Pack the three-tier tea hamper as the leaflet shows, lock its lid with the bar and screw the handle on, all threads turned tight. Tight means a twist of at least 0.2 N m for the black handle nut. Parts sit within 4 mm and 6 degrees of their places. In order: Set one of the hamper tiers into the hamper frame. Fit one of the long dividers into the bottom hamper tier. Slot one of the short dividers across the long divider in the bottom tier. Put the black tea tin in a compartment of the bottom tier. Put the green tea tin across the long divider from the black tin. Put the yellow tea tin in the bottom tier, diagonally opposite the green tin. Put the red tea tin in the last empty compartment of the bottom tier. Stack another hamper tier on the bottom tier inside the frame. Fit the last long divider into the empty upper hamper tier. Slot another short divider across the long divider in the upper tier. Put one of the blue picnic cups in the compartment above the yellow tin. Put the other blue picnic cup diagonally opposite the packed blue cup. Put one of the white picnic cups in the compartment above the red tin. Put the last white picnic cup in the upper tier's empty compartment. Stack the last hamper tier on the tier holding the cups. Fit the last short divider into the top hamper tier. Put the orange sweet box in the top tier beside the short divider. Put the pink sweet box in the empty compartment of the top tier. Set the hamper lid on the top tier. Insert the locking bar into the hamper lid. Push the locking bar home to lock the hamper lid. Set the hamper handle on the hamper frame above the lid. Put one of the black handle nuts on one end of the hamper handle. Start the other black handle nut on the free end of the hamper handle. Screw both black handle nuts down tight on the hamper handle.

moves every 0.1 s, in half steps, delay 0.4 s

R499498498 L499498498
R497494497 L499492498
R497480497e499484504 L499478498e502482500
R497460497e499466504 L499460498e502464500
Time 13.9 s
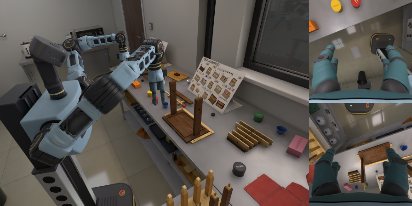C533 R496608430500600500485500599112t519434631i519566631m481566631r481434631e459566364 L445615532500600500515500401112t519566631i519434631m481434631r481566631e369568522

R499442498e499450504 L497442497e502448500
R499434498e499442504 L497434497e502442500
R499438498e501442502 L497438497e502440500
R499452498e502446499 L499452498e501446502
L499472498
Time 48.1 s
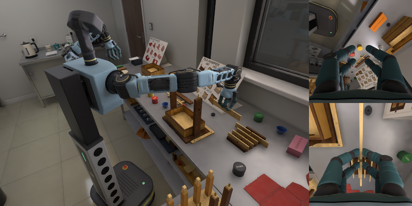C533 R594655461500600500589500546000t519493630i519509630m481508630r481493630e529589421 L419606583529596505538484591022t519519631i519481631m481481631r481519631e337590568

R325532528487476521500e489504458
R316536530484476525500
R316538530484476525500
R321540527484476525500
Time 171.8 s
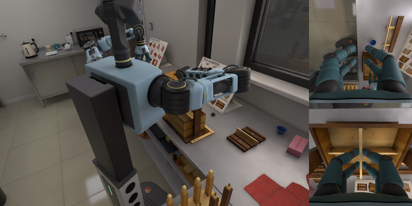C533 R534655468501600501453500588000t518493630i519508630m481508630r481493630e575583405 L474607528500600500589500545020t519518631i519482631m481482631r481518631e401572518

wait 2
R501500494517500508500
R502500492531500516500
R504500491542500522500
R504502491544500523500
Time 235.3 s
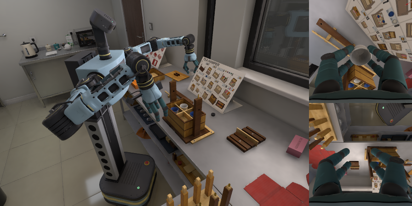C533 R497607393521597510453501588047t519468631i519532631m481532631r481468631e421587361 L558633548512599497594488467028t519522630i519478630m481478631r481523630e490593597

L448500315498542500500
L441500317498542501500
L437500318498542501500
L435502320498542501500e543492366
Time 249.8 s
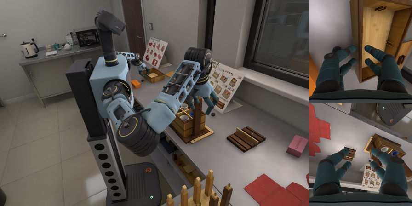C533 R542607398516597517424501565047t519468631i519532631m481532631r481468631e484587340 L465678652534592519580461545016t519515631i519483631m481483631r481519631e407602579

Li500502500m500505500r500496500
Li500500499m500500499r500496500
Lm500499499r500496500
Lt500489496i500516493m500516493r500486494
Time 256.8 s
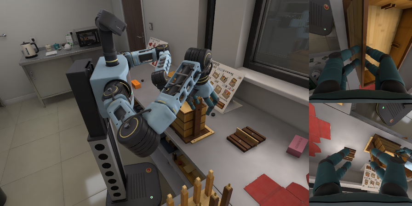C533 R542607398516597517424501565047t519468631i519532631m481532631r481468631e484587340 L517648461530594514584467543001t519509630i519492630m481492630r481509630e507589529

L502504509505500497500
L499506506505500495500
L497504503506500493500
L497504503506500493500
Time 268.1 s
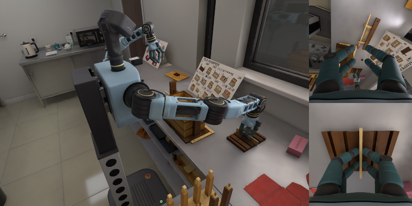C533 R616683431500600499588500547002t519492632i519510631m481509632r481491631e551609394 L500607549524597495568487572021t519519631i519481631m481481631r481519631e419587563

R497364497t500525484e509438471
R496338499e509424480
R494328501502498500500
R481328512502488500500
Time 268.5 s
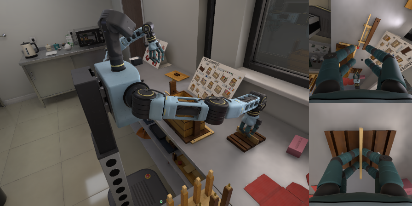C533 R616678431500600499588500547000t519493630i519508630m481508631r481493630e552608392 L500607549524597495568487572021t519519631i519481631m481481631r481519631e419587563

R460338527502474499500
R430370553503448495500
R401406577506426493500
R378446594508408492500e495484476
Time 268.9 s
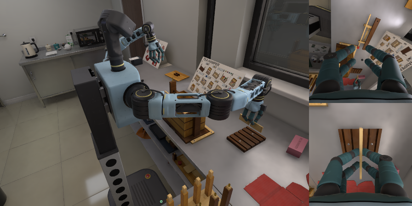C533 R616655432501600500588499548000t519493630i519508630m481508631r481493630e553598387 L500607549524597495568487572021t519519631i519481631m481481631r481519631e419587563

R366474603512398493500e497494485
R356490601514392493500e498500489
R348498593515390496500
R339498578516388500500
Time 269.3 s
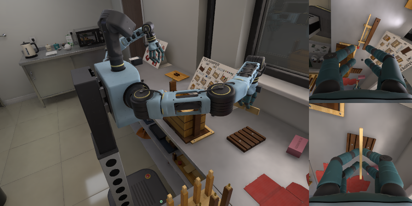C533 R606635440504600503572495569000t519493630i519508630m481508631r481493630e552590383 L500607549524597495568487572021t519519631i519481631m481481631r481519631e419587563

R333500562518388502500
R326500546517388504500
R325500536517390506500e500514498
R324500529517392508500e502516509
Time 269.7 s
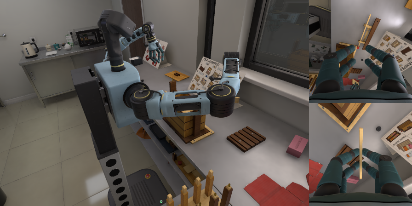C533 R585633456505599512524487596000t519493630i519508630m481508631r481493630e552589380 L500607549524597495568487572021t519519631i519481631m481481631r481519631e419587563

R333502527516396510500e504516519
R361508520512414511500e504518526
R396514514508434510500e505516524
R437512507504460507500
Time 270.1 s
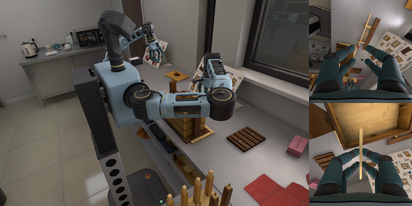C533 R559633464495598520467479592000t519493630i519508630m481508631r481493630e552591378 L500607549524597495568487572021t519519631i519481631m481481631r481519631e419588563

hold
hold
hold
R497500497
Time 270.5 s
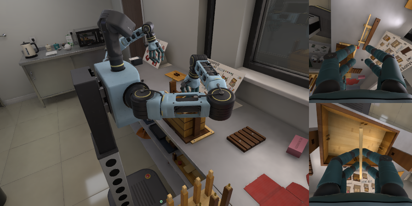C533 R538634468481596520432472568000t519493630i519508630m481508631r481493630e552593381 L500607549524597495568487572021t519519631i519481631m481481631r481519631e419587563

hold
R499502498
R499512496502498500500
R497524495502500500500
R498526493502512500500
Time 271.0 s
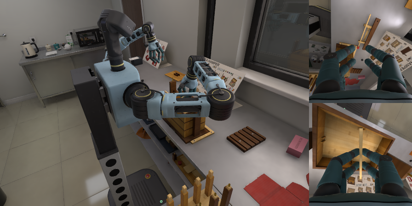C533 R535635468479596520429471564000t519493630i519508630m481508631r481493630e552594382 L500607549524597495568487572021t519519631i519481631m481481631r481519631e419587563

R496522493500530498500t500524485m500462470
R498514493500542498500
R495510495500548500500
R495510495500546500500
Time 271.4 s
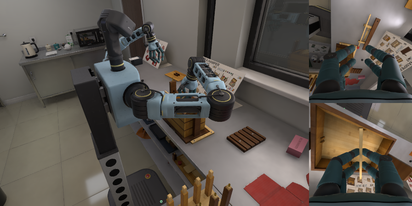C533 R535637468479596520429470563000t519493630i519508630m481508631r481493630e552595382 L500607549524597495568487572021t519519631i519481631m481481631r481519631e419587563

R497512495500538500500
R497516497500526500500
R499518498
R498518500
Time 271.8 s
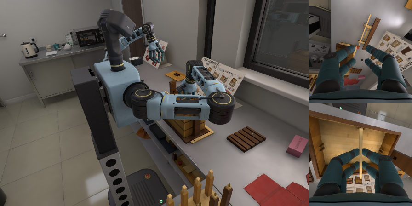C533 R535640468484596524443471577000t519493630i519508630m481508631r481493630e552596379 L500607549524597495568487572021t519519631i519481631m481481631r481519631e419587563

R498516500
R496510499
hold
hold
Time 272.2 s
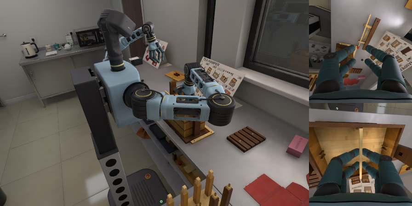C533 R535642468487596526455471584000t519493630i519508630m481508631r481493630e552597378 L500607549524597495568487572021t519519631i519481631m481481631r481519631e419587563

hold
hold
R499500498
R499500496
R501502494
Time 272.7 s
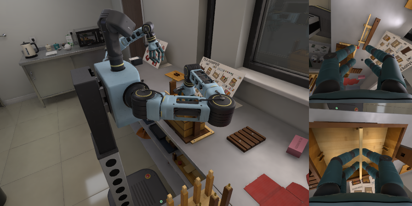C533 R534644468488596527455471584000t519493630i519508630m481508631r481493630e552598378 L500607549524597495568487572021t519519631i519481631m481481631r481519631e419587563

R501502494497500497500
R499502496493500496500
R498504501480500489500
R494502507471500485500e510474568
R494502507473500485500e506476567
Re504482542
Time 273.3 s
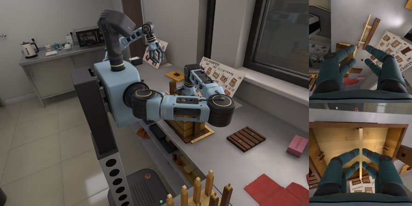C533 R535644467488596526455472585000t519493630i519508630m481508631r481493630e552598377 L499607549524597495568487572021t519519631i519481631m481481631r481519631e419587563

hold
hold
hold
hold
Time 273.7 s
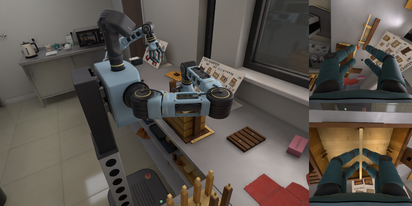C533 R534645468494599513454486587000t519493630i519508630m481508631r481493630e553595385 L500607549524597495568487572021t519519631i519481631m481481631r481519631e419587563

R496504501487500493500
R495510505478500489500
R494518507478500489500
R495526505t500523486i500462470m500462469
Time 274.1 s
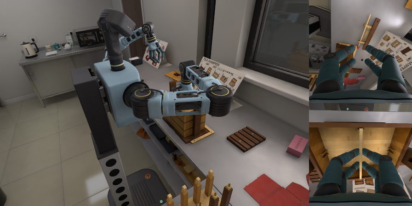C533 R534644468495599512454488588000t519493630i519508630m481508631r481493630e553594387 L500607549524597495568487572021t519519631i519481631m481481631r481519631e419587563

R498528501
R499528498499500498500
hold
hold
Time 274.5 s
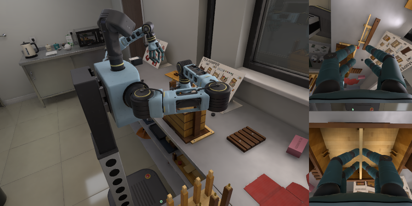C533 R534646469500600502453498588000t519493630i519508630m481508631r481493630e553593393 L499607549524597495568487572021t519519631i519481631m481481631r481519631e419587563

hold
R499502498
hold
hold
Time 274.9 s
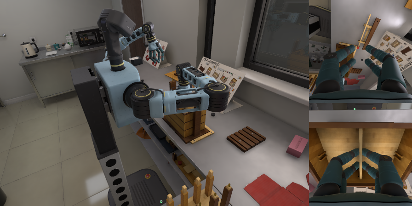C533 R534650469501600501453500588000t519493630i519508630m481508630r481493630e553594395 L500607549524597495568487572021t519519631i519481631m481481631r481519631e419587563

Rt500512494i500479488m500478487r500521488 L481518520502502500500t500512500i500489500m500489501r500512501
R499500498t500501500i500501500m500499500r500499500 L460540546503506503500t500524500i500477500m500477501r500524501
Rt500498500i500502500m500502500r500498500 L434566579505510505500t500526499i500474499m500474500r500526500
R498494500t500496500i500504500m500504500r500496500 L416584599505512505500i500481499
R498468500t500492500i500508500m500508500r500492500 L405596613506514508500t500508499
R499432498t500490500i500509500m500509500r500491500 L400602618506514508500
R499388498t500493500i500506500m500506500r500493500e497446503 L397602619508514508500i500498500r500502500e425522463
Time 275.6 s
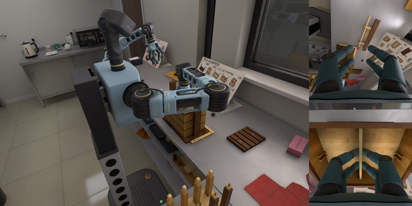C533 R534650469501600501453500588001t519492630i519509630m481508631r481492631e553595395 L498609551523597496569487571039t519528632i519473632m481473632r481527632e416588563

R499354494t500497500r500497500 L397604619508514508500
R505334487 L397604619510514509500
R512330474502500499500 L397604619510514509500
R533354442505500497500e489436444 L397604619511514507500
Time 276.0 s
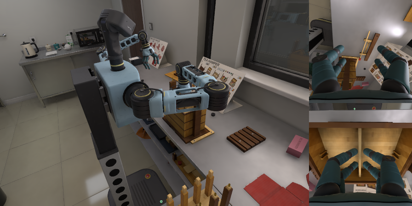C533 R533647470501600501453500588015t519485631i519516631m481515631r481485631e553593395 L485623568520598496574488566075t519546631i519455631m481455631r481545631e402592558

R555384408509500496500e486448398 L397604621511514507500
R576424374514500495500e479472357 L397602619511514507500
R587456354515500496500 L397602619511514507500
R593480346516500494500 L400602618511512507500
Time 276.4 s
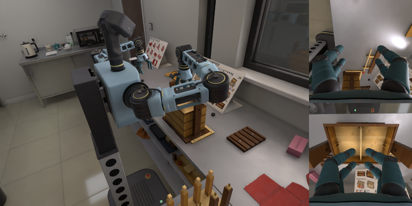C533 R534623469501600501453499588021t519482631i519518631m481518631r481482631e552583395 L469639587516599498579488560076t519546631i519454631m481454631r481546631e393594553

R595490344514500493500 L405600613511512507500
R595494344514500493500 L423590588511510507500
R592496347514500493500 L446576563
R583498362512500493500 L469548534
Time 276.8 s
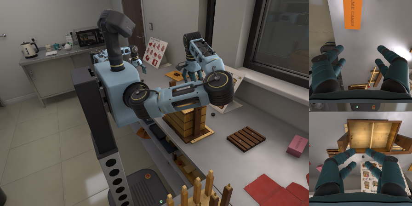C533 R546608450504599510453494588021t519482631i519518631m481518631r481482631e548579369 L452658608513599501585489552076t519546631i519454631m481454631r481546631e393595553

R567500385510502494500 L486526515
R544500422
hold
R509500482500500498500
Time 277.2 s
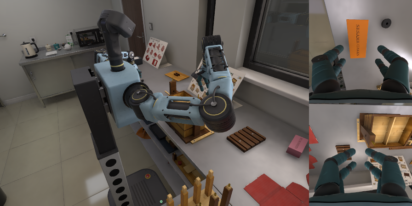C533 R559607430507598517453488587021t519482631i519518631m481518631r481482631e540584352 L441670621510599503588490547076t519546631i519454631m481454631r481546631e397596556

hold
hold
R499498498
hold
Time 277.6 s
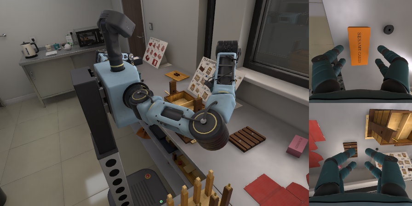C533 R567607416509597522453485587021t519482631i519518631m481518631r481482631e533588342 L440674623510599505588489547076t519546631i519454631m481454631r481546631e399596557

hold
hold
L501498496
hold
hold
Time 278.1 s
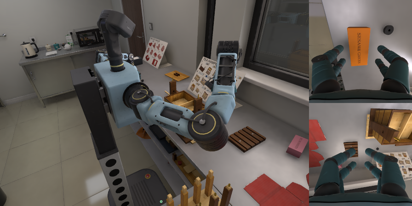C533 R567607416510597522453485587021t519482631i519518631m481518631r481482631e532588342 L440674623509599505588489547076t519546631i519454631m481454631r481546631e399596557

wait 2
L499518498t500494500i500505500m500505500r500495500
L497536497
L497550497i500505500m500505500r500495500
L499548498t500495500i500505500m500505500r500495500
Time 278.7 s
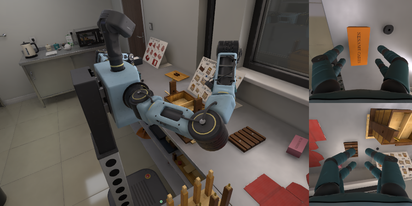C533 R567607416510597522453485587021t519482631i519518631m481518631r481482631e532588342 L440674623509599505588489547076t519546631i519454631m481454631r481546631e399596557

L499534496t500495500i500505500m500505500r500495500
L499518498t500495500i500505500m500505500r500495500
Lt500495500i500505500m500505500r500495500
R499500496 Lt500495500i500505500m500505500r500495500
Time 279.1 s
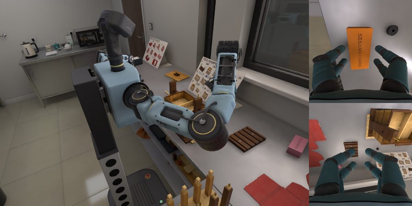C533 R567607416510597522453485587021t519482631i519518631m481518631r481482631e532588342 L440679623510599505588489547066t519540631i519458631m481458631r481542631e400596557

Lt500500501i500505500m500505500r500495500
Lt500501500i500501500m500501500r500495500
Lt500497500i500504500m500503500r500497500
L499494498t500491498i500512498m500512498r500489498
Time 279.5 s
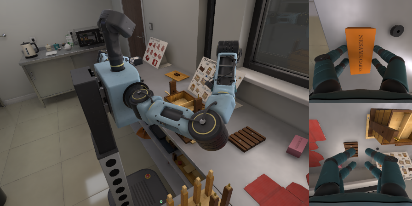C533 R567607416510597522453485587021t519482631i519518631m481518631r481482631e532588342 L440683623510599505588489547054t519534631i519464631m481464631r481535631e402597558

L499470498t500486497i500520496m500520496r500481496
L499440498t500486497i500522495m500522495r500478495
L500394498
L499358498r500480496e465490481
Re500494500 L499330498e471496485
L499318498
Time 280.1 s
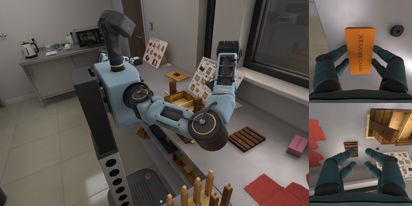C533 R568607416510597522453486587021t519482631i519518631m481518631r481482631e532588342 L440682623509599505588489547051t519533631i519466631m481466631r481533631e401597558

L501314494498502500500
L510320486498504500500
L534338463498510500500
L563364435500518502500
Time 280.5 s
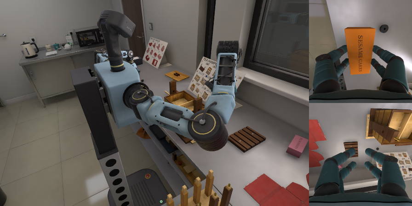C533 R567607416510597522453486587021t519482631i519518631m481518631r481482631e532588342 L440664623510599505588489547050t519532630i519466631m481466631r481532631e396595555

L592406409500528502500
L614444388500534502500
L627474376498538500500
L632488371498538500500
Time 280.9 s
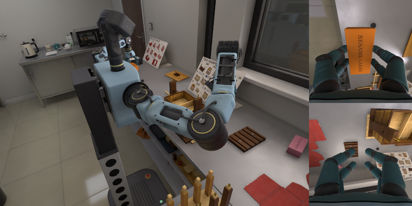C533 R567607416510597522453486587021t519482631i519518631m481518631r481482631e532587342 L441636622510599505589489545050t519532630i519466631m481466631r481532631e395594555

L634496370498540500500
L634498370498540500500
L634498370498540500500
L635498368498540500500
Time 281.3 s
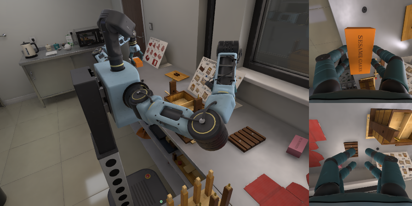C533 R568607416510597522453486587021t519482631i519518631m481518631r481482631e532587342 L457625607510599504595489531050t519532630i519466631m481466631r481532631e397593556

L635498368496540499500
L635498368497540497500e607488526
L635500368499540498500e618486522
L635498368499540498500e630484515
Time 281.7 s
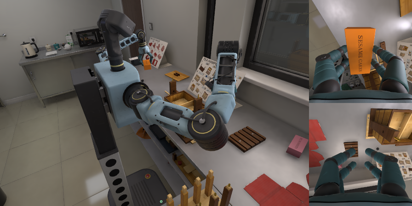C533 R568607416510597522453486587021t519482631i519518631m481518631r481482631e532587342 L477624588510599502599490511050t519532630i519466631m481466631r481532631e404592559

L634498370498540500500e636484506
L634498370498540500500e647484495
L634498370499540498500e648482482
L635498368500540498500
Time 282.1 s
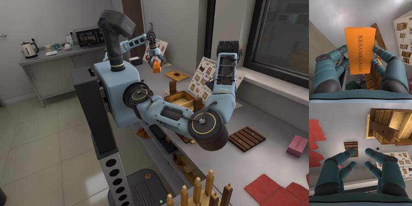C533 R568607416510597522453486587021t519482631i519518631m481518631r481482631e532587342 L498624568510599499599490490050t519532630i519466631m481466631r481532631e419591564

L635498368500540498500
L631498365500540498500
L624500361499540498500
L610500352499542498500
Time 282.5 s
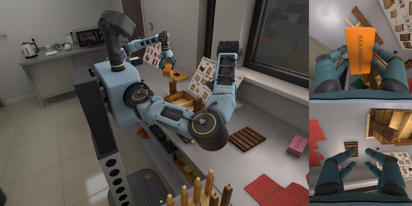C533 R568607415510597522453486587021t519482631i519518631m481518631r481482631e532587342 L519624548509600497595490470050t519532630i519466631m481466631r481532631e441589564

L580500338499542498500
L546498326499544498500
L509498319499542496500
L483498317499542498500
